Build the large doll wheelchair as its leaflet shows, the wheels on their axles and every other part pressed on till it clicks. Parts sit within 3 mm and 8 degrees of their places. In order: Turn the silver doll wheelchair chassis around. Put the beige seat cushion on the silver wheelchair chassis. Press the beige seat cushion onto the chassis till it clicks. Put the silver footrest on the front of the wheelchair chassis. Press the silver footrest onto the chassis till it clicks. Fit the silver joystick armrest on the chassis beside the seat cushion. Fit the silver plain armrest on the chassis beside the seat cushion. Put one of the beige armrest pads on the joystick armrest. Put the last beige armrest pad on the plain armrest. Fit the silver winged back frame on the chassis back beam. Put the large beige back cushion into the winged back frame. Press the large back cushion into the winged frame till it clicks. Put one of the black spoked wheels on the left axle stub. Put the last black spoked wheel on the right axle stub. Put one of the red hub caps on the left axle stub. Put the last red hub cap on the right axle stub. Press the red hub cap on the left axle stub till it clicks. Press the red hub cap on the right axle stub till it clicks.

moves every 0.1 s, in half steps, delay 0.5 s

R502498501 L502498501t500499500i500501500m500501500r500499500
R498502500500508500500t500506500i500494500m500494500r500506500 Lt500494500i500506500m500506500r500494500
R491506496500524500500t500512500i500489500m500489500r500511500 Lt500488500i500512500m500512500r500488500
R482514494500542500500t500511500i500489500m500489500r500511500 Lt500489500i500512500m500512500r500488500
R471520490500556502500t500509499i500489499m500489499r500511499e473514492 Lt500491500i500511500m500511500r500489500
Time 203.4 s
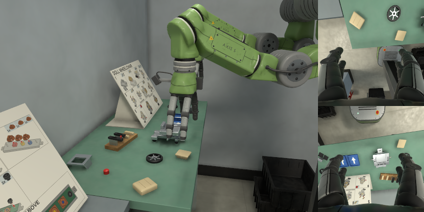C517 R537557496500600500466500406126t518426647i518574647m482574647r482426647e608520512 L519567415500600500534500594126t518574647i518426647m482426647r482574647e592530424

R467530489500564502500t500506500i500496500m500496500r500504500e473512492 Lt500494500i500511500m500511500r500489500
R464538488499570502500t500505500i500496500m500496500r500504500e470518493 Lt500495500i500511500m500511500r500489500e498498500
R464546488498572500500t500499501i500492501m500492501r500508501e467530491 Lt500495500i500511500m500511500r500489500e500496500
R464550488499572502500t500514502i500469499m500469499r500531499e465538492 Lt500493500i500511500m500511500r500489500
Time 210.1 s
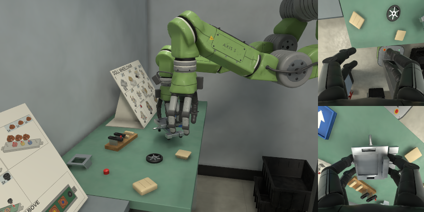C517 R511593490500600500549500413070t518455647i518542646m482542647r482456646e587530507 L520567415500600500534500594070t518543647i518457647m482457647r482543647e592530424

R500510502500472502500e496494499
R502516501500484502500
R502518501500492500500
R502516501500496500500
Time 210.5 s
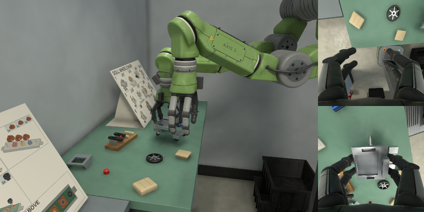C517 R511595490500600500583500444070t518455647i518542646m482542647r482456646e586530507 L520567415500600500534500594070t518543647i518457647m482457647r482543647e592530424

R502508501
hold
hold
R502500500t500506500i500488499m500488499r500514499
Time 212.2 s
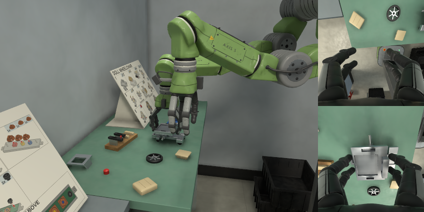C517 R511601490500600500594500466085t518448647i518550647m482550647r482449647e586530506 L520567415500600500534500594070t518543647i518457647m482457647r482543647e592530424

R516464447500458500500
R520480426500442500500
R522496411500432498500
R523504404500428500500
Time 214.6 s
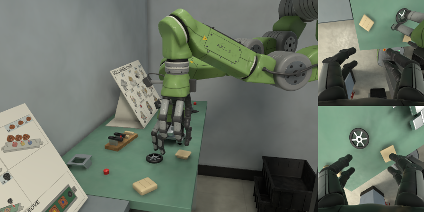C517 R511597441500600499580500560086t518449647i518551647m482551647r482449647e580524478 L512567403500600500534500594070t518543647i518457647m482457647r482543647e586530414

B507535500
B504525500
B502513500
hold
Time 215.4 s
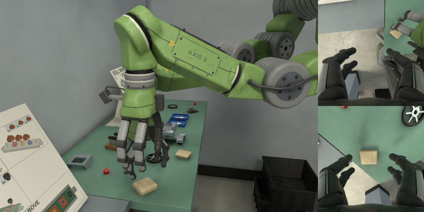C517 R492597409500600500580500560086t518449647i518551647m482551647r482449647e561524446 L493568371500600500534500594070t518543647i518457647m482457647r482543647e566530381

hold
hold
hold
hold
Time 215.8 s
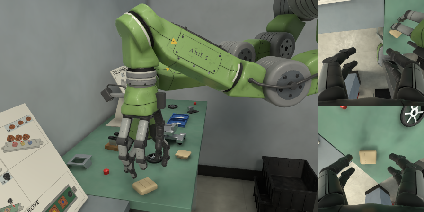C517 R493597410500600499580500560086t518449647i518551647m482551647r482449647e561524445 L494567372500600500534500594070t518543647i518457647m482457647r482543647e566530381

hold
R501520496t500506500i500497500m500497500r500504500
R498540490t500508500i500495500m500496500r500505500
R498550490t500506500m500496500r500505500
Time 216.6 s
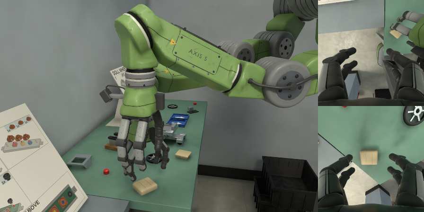C517 R492600409500600500580500560082t518451647i518550647m482550647r482450646e560524445 L493567372500600500534500594070t518543647i518457647m482457647r482543647e566530380

Rt500508500i500485499m500485499r500515499
Rt500502500i500497500m500497500r500503500
Rt500499500i500504500m500503500r500496500
Rt500496500
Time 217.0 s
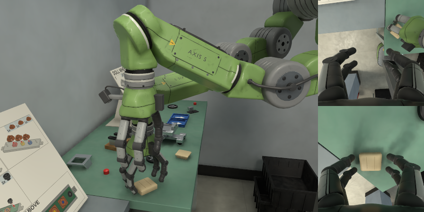C517 R492608407501600500580500560074t518455647i518545647m482545647r482456646e558525443 L493567371500600500534500594070t518543647i518457647m482457647r482543647e566530380

Rt500498500
Rt500503500i500496500m500496500r500504500
Rt500509500i500489500m500490500r500508500
Rt500504500i500494500m500494500r500506500
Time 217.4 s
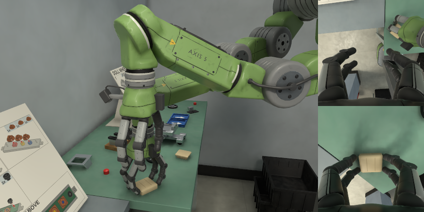C517 R491609407500600500580500560065t518458647i518539647m482539647r482461646e557526443 L493567371500600500534500594070t518543647i518457647m482457647r482543647e566530380

Rt500518497i500475495m500475495r500525495
Rt500503500i500497500m500497500r500503500
Rt500504499i500494499m500494499r500506499
Rt500516496i500477494m500476493r500524494
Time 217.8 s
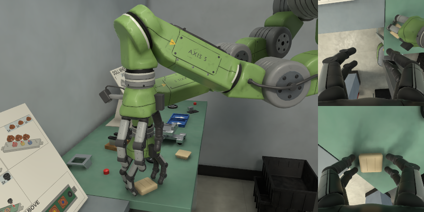C517 R492609407500600500580500560068t518458647i518542647m482541647r482459646e557526443 L493567371500600500534500594070t518543647i518457647m482457647r482543647e566530380

Rt500527492i500462486m500462485r500538486
R505494503t500525493i500465487m500464487r500537487
R505476505t500520495i500471491m500471491r500530491
R505456511500496500500t500515496i500479494m500478494r500523494
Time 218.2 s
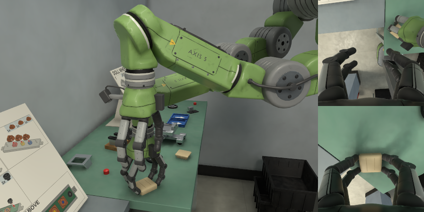C517 R491609407500600500580500560053t518465647i518533646m482534647r482465646e557526443 L493567371500600500534500594070t518543647i518457647m482457647r482543647e566530380

R509448541500490500500t500510498i500485497m500484497r500517497
R518450576500484500500t500508499i500489498m500488498r500513498
R524456605500480500500t500506499i500491498m500490498r500511498
R525460617502476500500t500505499i500492498m500491498r500510498
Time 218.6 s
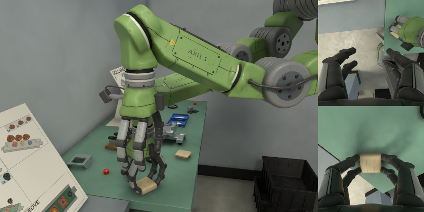C517 R492609408500600500580500560047t518467646i518530646m482530646r482468646e558526443 L493567371500600500534500594070t518543647i518457647m482457647r482543647e566530380

R526466621501474498500i500493499m500492499r500509498
R526470621501474498500t500507499i500490498m500490498r500512498
R527474623501474498500t500510498i500487497m500486497r500515496
R527476623504474499500t500511498i500485497m500484497r500517496
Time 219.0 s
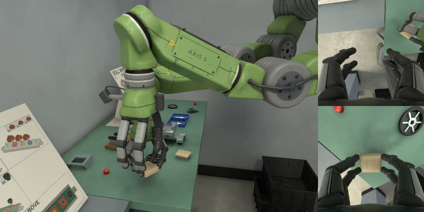C517 R494599418499600499575501566049t518466646i518531646m482532646r482467646e563528449 L493567371500600500534500594070t518543647i518457647m482457647r482543647e566530380

R527480625502474500500
R527484625501474498500t500510498
R526488628501474498500t500509498i500487497m500486497r500515497
R525492626501474498500t500508498i500488497m500487497r500513497
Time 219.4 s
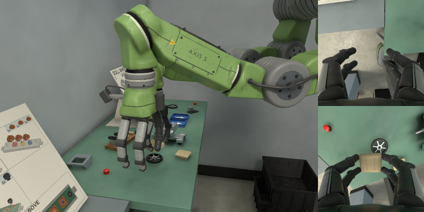C517 R498592442499600499562501578050t518465646i518532646m482532646r482466646e573531462 L493567371500600500534500594070t518543647i518457647m482457647r482543647e565530380

R523500610502476500500i500489498m500488498e516486533 Le498502500
R521506592502480500500t500507499m500489498r500512498e511498528
R514518560502488500500t500508499m500488498r500513498
R508526533502494500500i500487497m500487497r500514497
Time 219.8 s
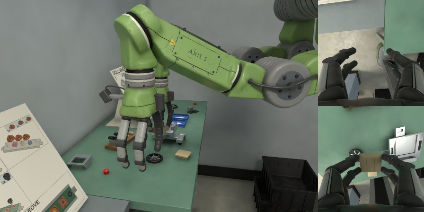C517 R503588468499600499547501588049t518466646i518531646m482532646r482467646e580530472 L493567371500600500534500594070t518543647i518457647m482457647r482543647e565530380

R503518514t500509498r500515497
hold
Ri500488497
hold
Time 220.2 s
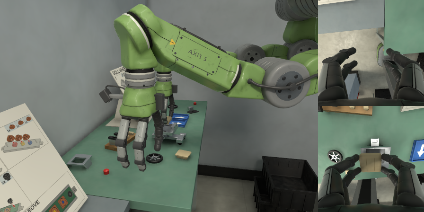C517 R508589489500600499532501595050t518466646i518532646m482532646r482467646e585530480 L493567372500600500534500594070t518543647i518457647m482457647r482543647e565531380

hold
hold
R502500500
hold
hold
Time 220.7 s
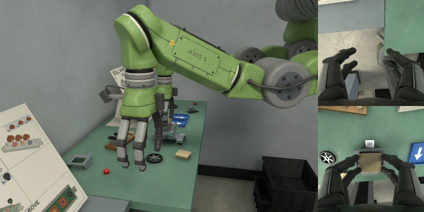C517 R508592491500600500531500595050t518466646i518531646m482532646r482467646e585531481 L493567371500600500534500594070t518543647i518457647m482457647r482543647e565530380

hold
R503508495
R503516493
R503518493502502500500
R501512498
R502510500
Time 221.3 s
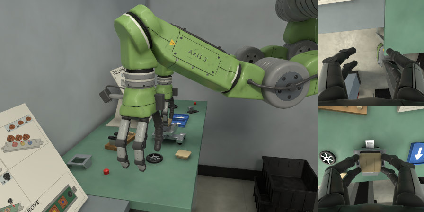C517 R508592491500600500531500595050t518466646i518531646m482532646r482467646e585531481 L493567372500600500534500594070t518543647i518457647m482457647r482543647e565530380

R502508501
hold
R502500501
hold
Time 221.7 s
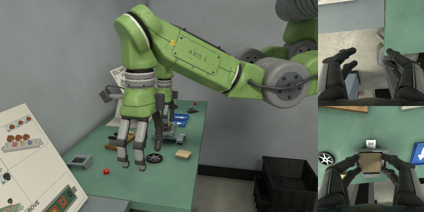C517 R508595490500600501532499595050t518466646i518531646m482532646r482467646e585532480 L493567372500600500534500594070t518543647i518457647m482457647r482543647e565530380

hold
Rt500504500i500494499m500493499r500507499
Rt500499500i500499500m500500501r500501500
Ri500501500m500501500r500499500
Rt500499500i500502500m500501500r500499500
Rt500499500i500502500m500502500r500498500
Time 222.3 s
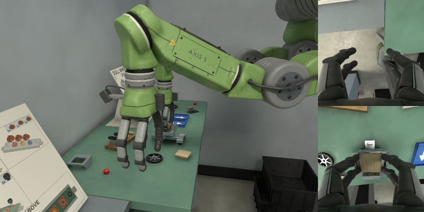C517 R508596490500600501532499595050t518466646i518532646m482532646r482467646e585533480 L493567371500600500534500594070t518543647i518457647m482457647r482543647e565530380

Rt500498500i500502500m500502500r500498500
Rt500495500i500506500m500506500r500495500
Ri500505500m500507499r500495500
R502500500t500498500m500507499r500495500
Rm500503500r500496500
R502490500t500501500m500499500
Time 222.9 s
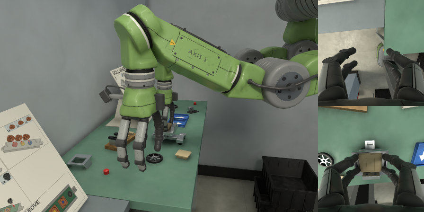C517 R508596490500600501532499595056t518463646i518535646m482535647r482464646e585533480 L493567371500600500534500594070t518543647i518457647m482457647r482543647e565530380

R502474501
R506468515r500500501
R514478536r500502500
R519494547
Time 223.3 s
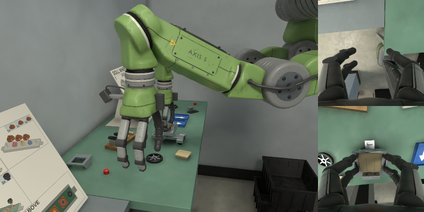C517 R508596490500600501532499595064t518459646i518539646m482541646r482460646e585533480 L493567372500600500534500594070t518543647i518457647m482457647r482543647e565530380

R516506543
R511512528
R505514513
R503514503
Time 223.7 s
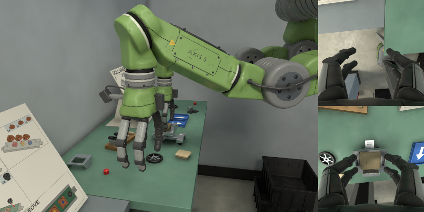C517 R508592491500600501532499595064t518460646i518539646m482540646r482458646e585531480 L493567371500600500534500594070t518543647i518457647m482457647r482543647e565530380

R502516500500500500500
R504518499
R504518501
Rr500500502
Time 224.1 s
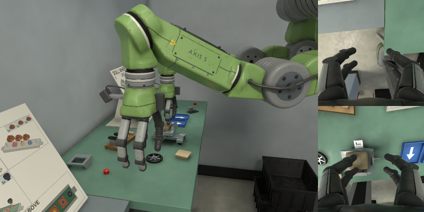C517 R511593499500600501532500595064t518460646i518539646m482540646r482460646e587532483 L493567372500600500534500594070t518543647i518457647m482457647r482543647e565530380

hold
hold
R504518501r500500502
R504520501t500499501
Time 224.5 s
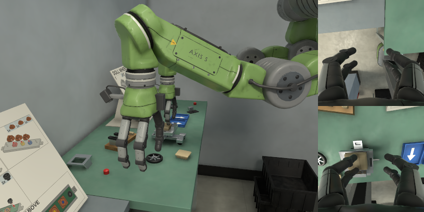C517 R511594499499600499532501595063t518461646i518539646m482540646r482460645e586532483 L494567371500600500534500594070t518543647i518457647m482457647r482543647e565530380

hold
Rr500500503
R502520501
hold
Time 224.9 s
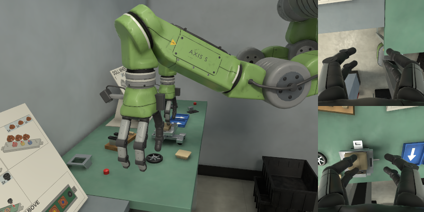C517 R511594499499600499532502595063t518460646i518539646m482540646r482460646e587532483 L493567371500600500534500594070t518543647i518457647m482457647r482543647e565530380

Rr500499503
R504518501t500503500i500497501m500497501r500503502 Lt500497500i500503500m500503500r500497500
R504504501t500509500i500492501m500492501r500508501 Lt500492500i500508500m500508500r500492500
R504490501m500492500r500508500 Lt500488500i500512500m500512500r500488500
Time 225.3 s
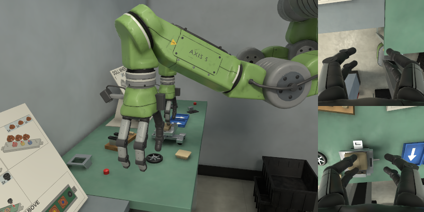C517 R511594499499600498532502595063t518460647i518539646m482540646r482460646e586532483 L494567371500600500534500594070t518543647i518457647m482457647r482543647e565530380

R505474505506502499500t500516497i500477495m500477495r500526495 Lt500488500i500512500m500512500r500488500
R509460514504506501500t500531488i500456481m500456481r500546481 Lt500488500i500512500m500512500r500488500
R522464540502518501500t500539481i500448470m500448471r500552470e509496510 Lt500487500i500513500m500513500r500487500
R533478570500532500500t500492503i500512504m500512504r500488504e511504520 Lt500487500i500513500m500513500r500487500
R541492597500542500500i500527511r500476509e511506528 Lt500496498i500506498m500506498r500494498
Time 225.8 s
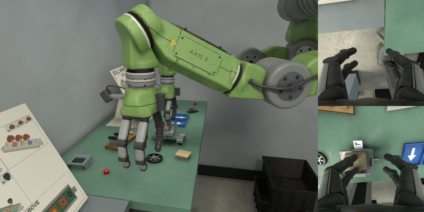C517 R511593499500600498532502595054t518465647i518535647m482536647r482462647e586532483 L493567371500600500534500594061t518539647i518461647m482461647r482539647e565530380

R546502608500546498500t500481507i500527511m500523509e510508533 Lt500483493i500524490m500524490r500476490e498498500
R547514612500548498500r500487503e508508535 Lt500497500i500504500m500504500r500496500
R546520610500548500500t500499499i500505501e506510536 Lt500490497i500514495m500514495r500486495e500498500
R546526602502544500500 Lt500506504i500492505m500492505r500508505
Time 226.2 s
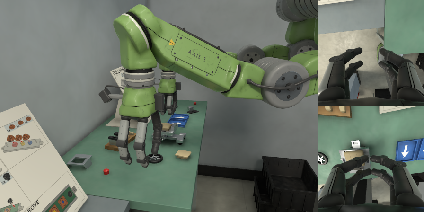C517 R513588503499600500537500593000t518491639i518501635m482505637r482495637e588530484 L493567371500600500534500594035t518525647i518474647m482474647r482526647e565530380

R542530591502540500500t500500499r500500501 Lt500504502i500494503m500494503r500506503
R532528568502532500500
R521522546502522500500t500499501r500501500
R509510522
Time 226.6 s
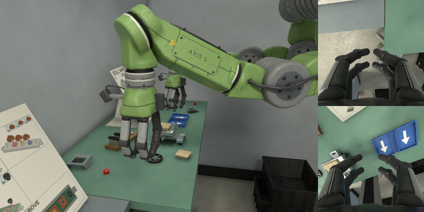C517 R521588524500600500565500576039t518472647i518527647m482527647r482473646e590532490 L493567372500600500534500594002t518510643i518492642m482492642r482508642e565530380

R504502507
hold
hold
hold
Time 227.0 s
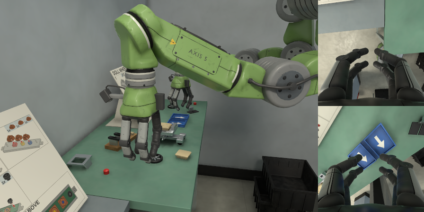C517 R529594543500600499584500555040t518472646i518528647m482528647r482471647e591534497 L493567372500600500534500594014t518515646i518486646m482485646r482514646e565530380

hold
hold
L501500498
hold
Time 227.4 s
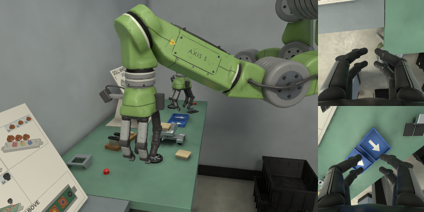C517 R530595546500600500586500551041t518472647i518528647m482528647r482472647e591535498 L493567372500600500534500594015t518515646i518485647m482485647r482515647e565530380

hold
hold
B500497500
B498487500
B496473500
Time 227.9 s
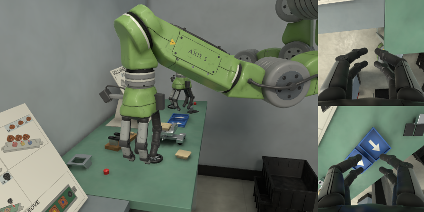C517 R530595546500600500586500551041t518472647i518528647m482528647r482472647e591535498 L493567371500600500534500594015t518515647i518485647m482485647r482515647e565530380

B495459500
B494449500
B493444500
B493444500
B493449500
